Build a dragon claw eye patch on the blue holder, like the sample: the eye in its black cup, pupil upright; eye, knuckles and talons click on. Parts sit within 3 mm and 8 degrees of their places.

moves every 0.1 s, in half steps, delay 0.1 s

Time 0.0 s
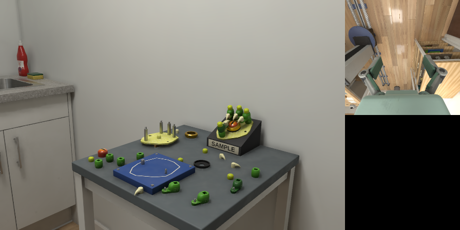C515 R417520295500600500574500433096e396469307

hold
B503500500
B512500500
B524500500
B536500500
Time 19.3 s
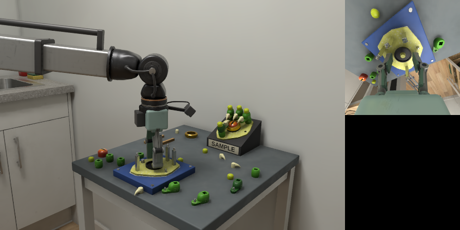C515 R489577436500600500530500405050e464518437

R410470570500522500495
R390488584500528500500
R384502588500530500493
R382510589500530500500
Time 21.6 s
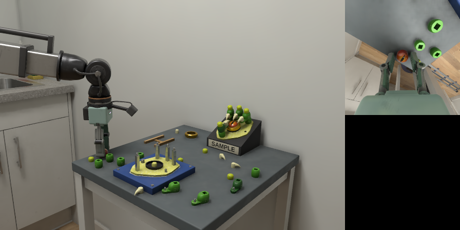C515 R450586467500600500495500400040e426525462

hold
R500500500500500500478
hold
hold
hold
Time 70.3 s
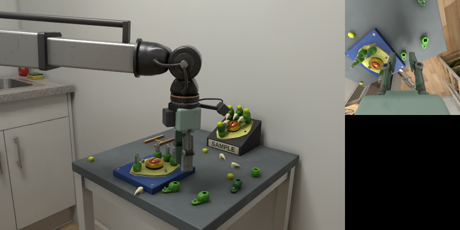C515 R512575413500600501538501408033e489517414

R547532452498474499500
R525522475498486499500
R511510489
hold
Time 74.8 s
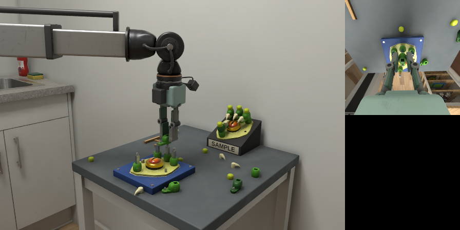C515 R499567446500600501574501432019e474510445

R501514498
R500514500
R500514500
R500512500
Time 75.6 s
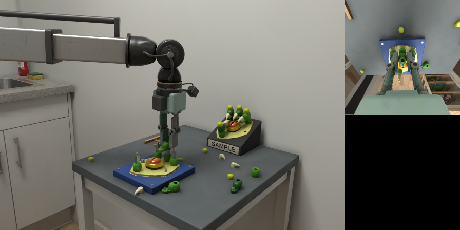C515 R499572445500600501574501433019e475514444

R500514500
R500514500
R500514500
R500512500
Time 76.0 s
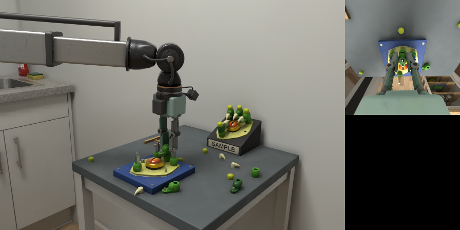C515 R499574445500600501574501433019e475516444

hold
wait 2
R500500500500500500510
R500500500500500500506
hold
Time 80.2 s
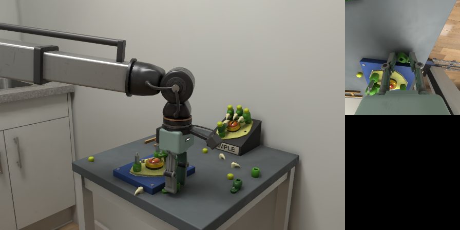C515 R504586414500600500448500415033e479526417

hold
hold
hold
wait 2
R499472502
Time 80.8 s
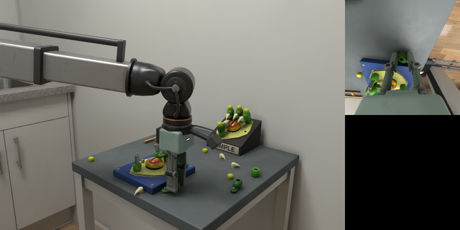C515 R504586414500600500448500415024e479526417

R499442508500498500500
R500414539501486498500
R499404575500474500500
R498416600500464500500
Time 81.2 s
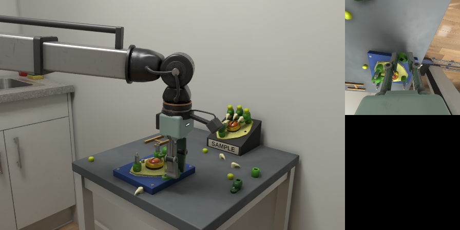C515 R504573419500600500454500411024e479515422

R497436608500462500500
R498468589500468500500
R499494564500478500500
R501506537
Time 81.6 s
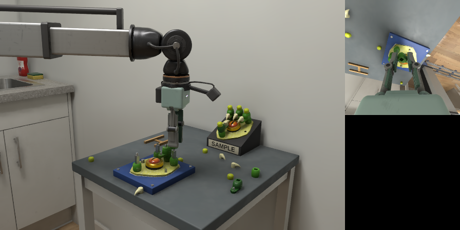C515 R503566435500600500472500404024e478508436

R501506515
hold
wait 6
R500502500
R500506500499500502500
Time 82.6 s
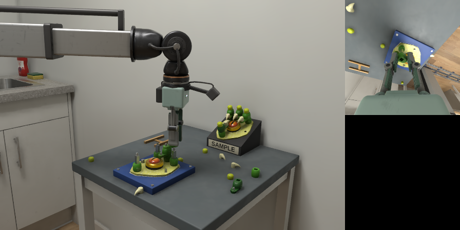C515 R503566437500600500474500404024e478509438

R500510500
R500514500
R500514500
R500514500
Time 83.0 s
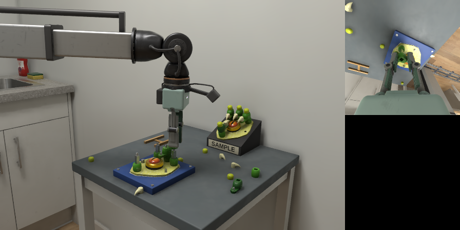C515 R503568437499600500474499404024e479511438

R500514500
R500514500
R500514500
R500512500
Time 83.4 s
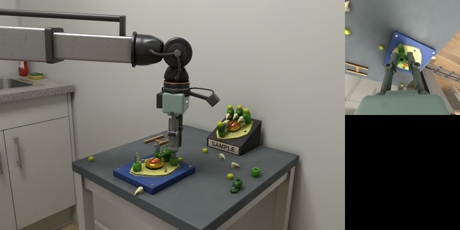C515 R503571437499600500474499404024e479513438

R500512500
R500514500
R500514500
R500514500
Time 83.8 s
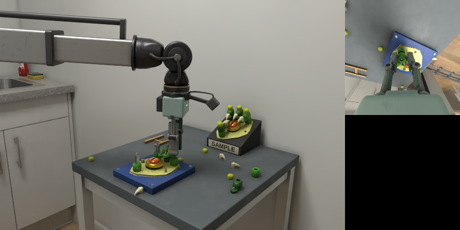C515 R503573437499600500474499404024e479515438

R500512500
hold
hold
hold
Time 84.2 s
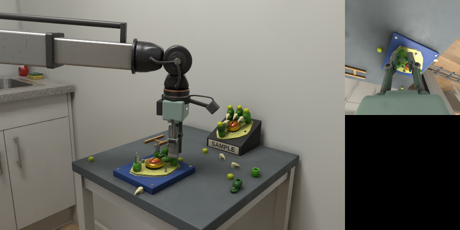C515 R503575437499600500474499404024e479516438

R500500500502500501510
R500500500502500501506
hold
hold
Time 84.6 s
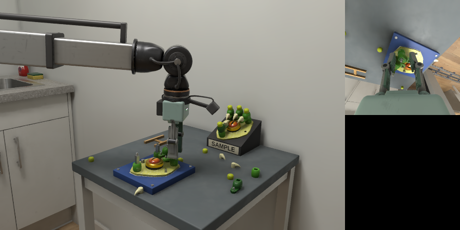C515 R503575437499600500474500404033e479516438

hold
hold
R500496500
R506474500498502499500
R520454499499508497500
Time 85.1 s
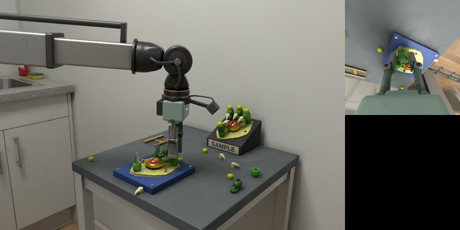C515 R504574437499600500473500404030e479515438

R562458496499526497500
R604478493501544498503
R637504491500556500500
R648520489500560500505
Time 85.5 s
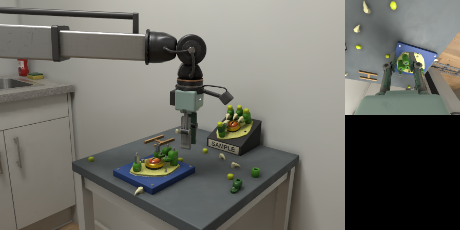C515 R518569436500600500454500411032e493511437

R648526489500562500500
R648530489500562500500
R638532492500558500500
R623532492501550498500
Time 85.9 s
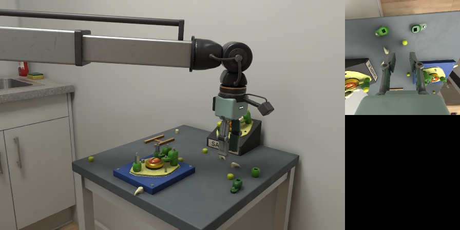C515 R544574434499600500425499434035e519515435

R591534492501538498500
R560534493501526498500
R531526497
R513514499500506500500
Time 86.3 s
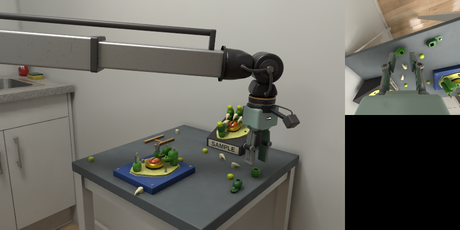C515 R556579433500600500414500449035e532521434

hold
hold
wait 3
R500512500500496500500
R500524500500492500500
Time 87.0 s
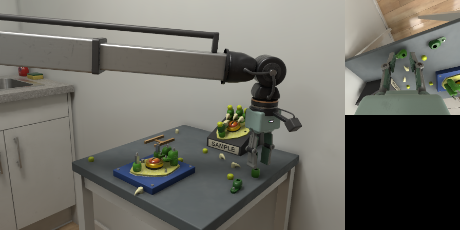C515 R557580433500600500414500450035e532521434

R500532500
R500530500
R500520500
hold
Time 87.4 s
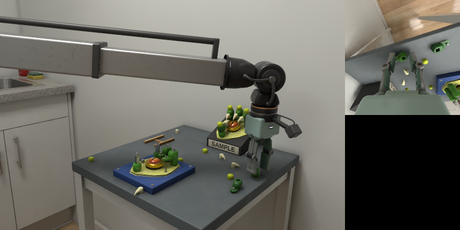C515 R557585433500600500415500447035e532526434

R500504500
R500502500500500500479
hold
R500500500
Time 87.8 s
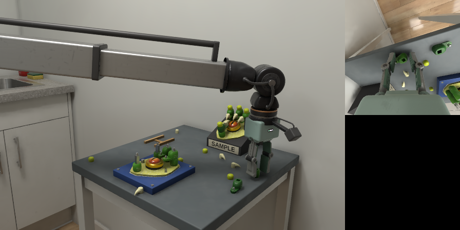C515 R557586433500600500415500447035e532526434

hold
hold
hold
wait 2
R489478502500484500500
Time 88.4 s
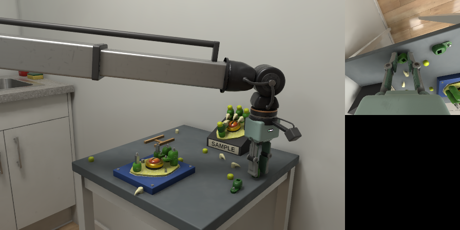C515 R557586433500600500415500447025e532526434

R474458507500464500500
R451446511500438500500
R434452515500416500500
R424462518500402500500
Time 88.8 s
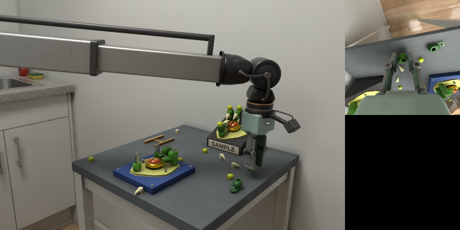C515 R552579434500600500431500428025e525519435

R422470519500396500500
R419474520500396500500
R419476520500394500500
R419476520500394500500
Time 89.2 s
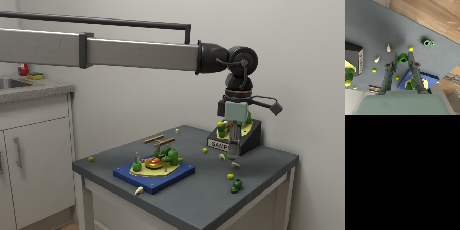C515 R538574438500600500485500401025e511515438

R420476518500394500500
R420478518500396500500
R420478518499394502500
R420478518499394502500
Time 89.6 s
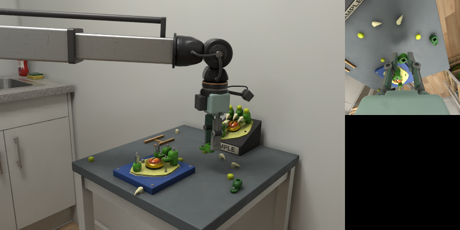C515 R524570441500600500546500411025e497511441

R420478518499394502500
R420478518500394500500
R419478520502394501500
R419478520502394501500
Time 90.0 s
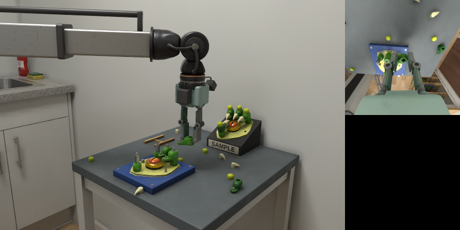C515 R510566444500600500589500455025e483508444

R422480519500396500500
R424488518500400500500
R430498516500408500500
R446514513500428500500
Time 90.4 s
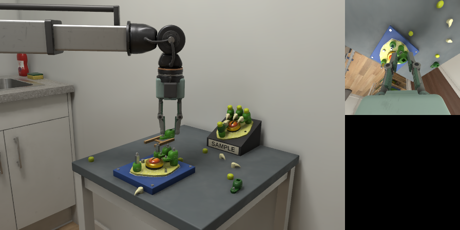C515 R497563448500600500599500515025e470506447

R462526509500450500500
R481524505500472500500
hold
hold
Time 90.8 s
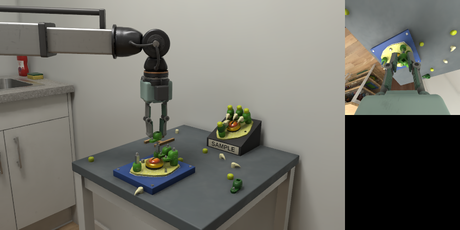C515 R490566449500600500591500542025e465509448

hold
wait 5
R500502500500498500500
R500506500
R500510500503496499500
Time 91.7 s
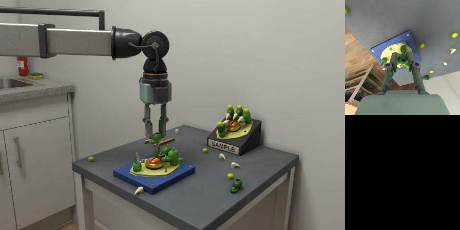C515 R490567449500600500590500543025e465509448

R500514500
R500514500
R500514500
R500512500
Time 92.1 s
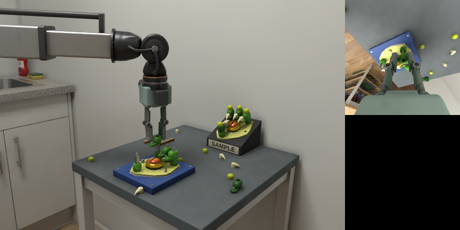C515 R490569449501600501589499545025e465511447

R500512500
R500512500
R500514500
R500514500
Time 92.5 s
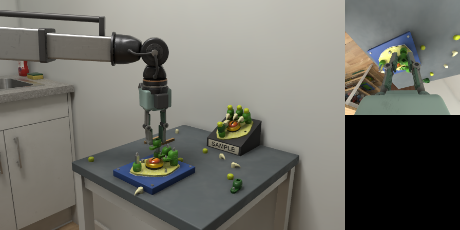C515 R490571449501600501589499545025e465513447

R500514500
R500514500
R500514500
R500512500
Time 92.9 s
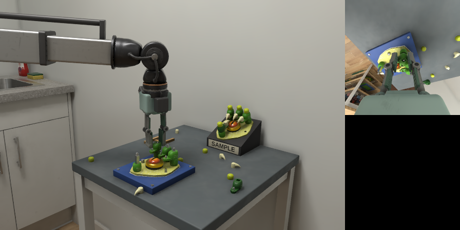C515 R490574449501600501589499545025e465515447

hold
hold
hold
R500500500500500500510
R500500500500500500506
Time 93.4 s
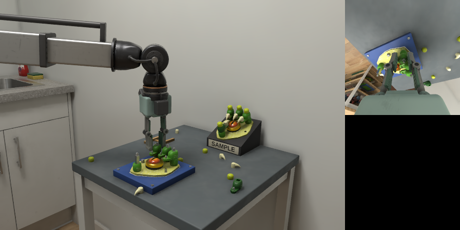C515 R490575449501600501589499545025e465516447

hold
hold
R500494500
R503472499497502501500
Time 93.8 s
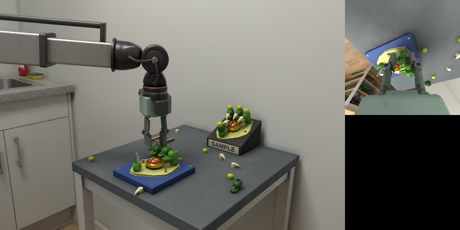C515 R490575449501600501589499545031e465516447

R511450494497506501500
R542450475497526501500
R576464452500546500500
R604488437500562500500
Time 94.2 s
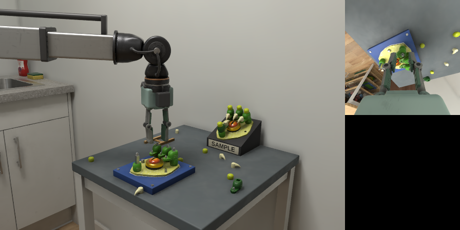C515 R494568447500600500593500537031e471509445

R615508431500568500500
R619520431500570500500
R620524429500570500500
R618526428500570500500
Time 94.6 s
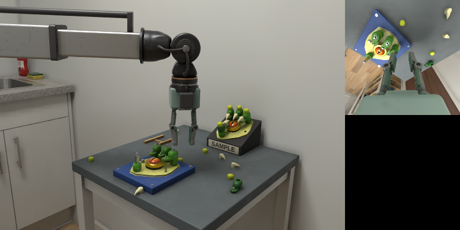C515 R514569435500600500600500498031e492511434

R616526429500570500500
R606530436500564500500
R595534444500556500500
R569538460500542500500
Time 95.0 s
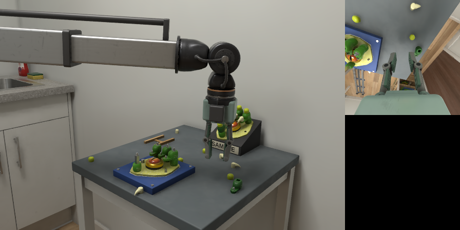C515 R533574423499600500591501459031e511516424

R544538474498526499500
R520528486498514499500
hold
R501504498
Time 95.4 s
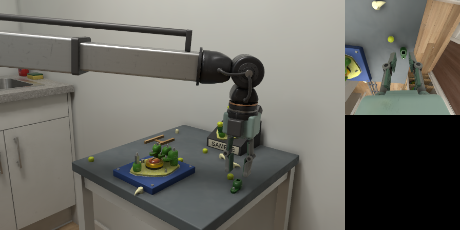C515 R541579419499600500583500445031e516521421

hold
hold
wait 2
R500514500
R502528501
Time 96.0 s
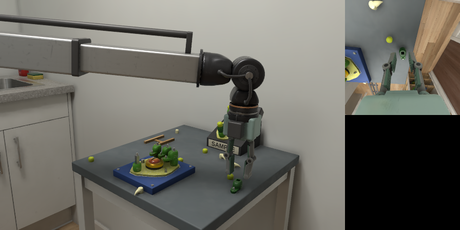C515 R541580419500600500583500444031e516521421

R502536501
R502534501
R500522500
hold
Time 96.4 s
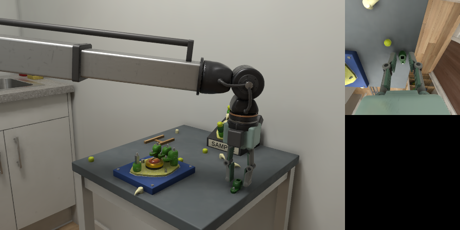C515 R541586419500600500583500444031e516526421

hold
R500500500501498498479
hold
hold
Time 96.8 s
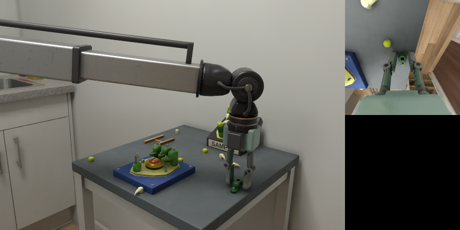C515 R541586419500600500584500445020e516526421

hold
hold
hold
R489480502500518500500
R477460504500538500500
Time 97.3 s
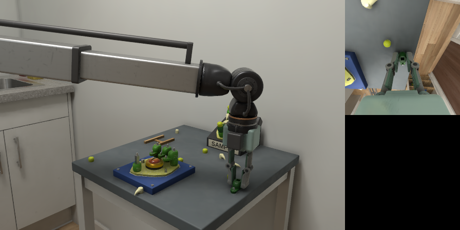C515 R541586419500600500583500445019e516526421

R458450507500564500500
R445454509500586500500
R438462510500600500500
R434468511502604501500
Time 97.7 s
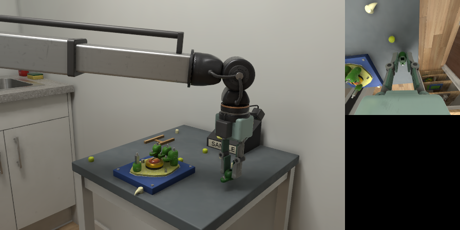C515 R534578420501600500556500417019e507519423

R433476513502606501500
R433480513502606501500
R433480513499608502500
R434480511499608502500
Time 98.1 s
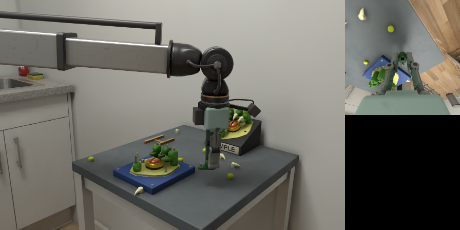C515 R522574422501600500496500400019e496515424

R434480511499608502500
R434480511500606500500
R434480511500606500500
R434480511500608500500
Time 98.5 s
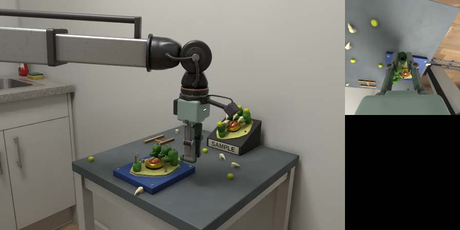C515 R511570424500600500437500422019e484512426

R434480511500608500500
R433480513500608500500
R433480513500608500500
R434482511500608500500
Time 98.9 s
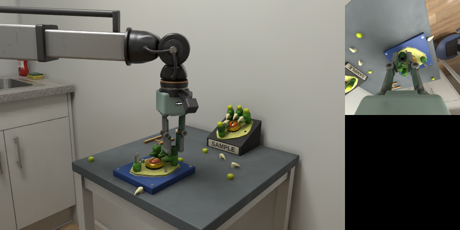C515 R499567426500600500403500475019e473509428

R434484511500606500500
R434486511500606500500
R436492510500602500500
R443500510500594500500
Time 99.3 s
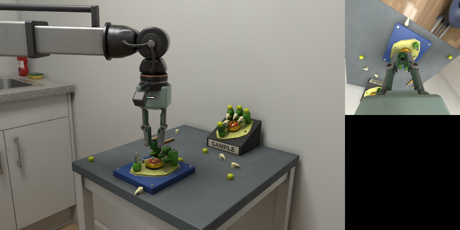C515 R488564428500600500407500538019e461507430

R454512508500574500500
R468520505500552500500
R484518502500530500500
R493512502
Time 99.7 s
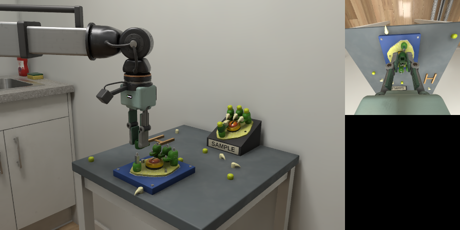C515 R480566429500600500431500572019e455509431

hold
hold
hold
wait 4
R500502500
